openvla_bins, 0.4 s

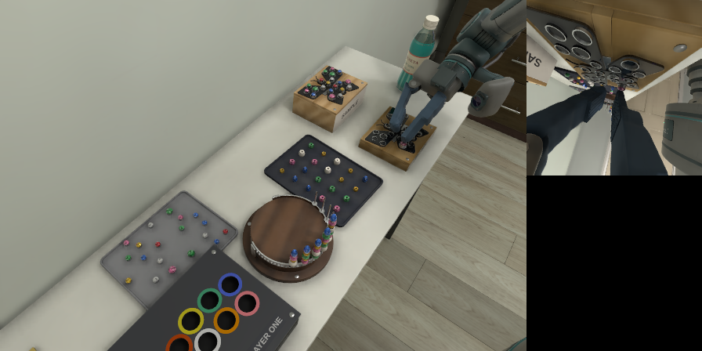R 284 -84 717, -62 78 5, 68 57 -46, 15. Base. Camera 565, 0 -63 -78

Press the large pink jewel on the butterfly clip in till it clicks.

127 135 133 128 128 128 42 128 128 128
